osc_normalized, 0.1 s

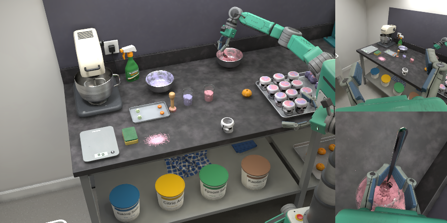R 340 -839 146, 44 25 -86, 49 -87 0, 8. L 396 144 466, 60 -80 -7, -73 -58 35, 116. Base. Camera 977 1113 1322, -12 -77 -63, -98 19 -4

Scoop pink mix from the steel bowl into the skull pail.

[-0.007, -0.004, -0.059, -0.001, 0.016, -0.003, 1.00, 0.000, 0.000, 0.000, 0.000, 0.000, 0.000, -1.00, 0.000, 0.000, 0.000]
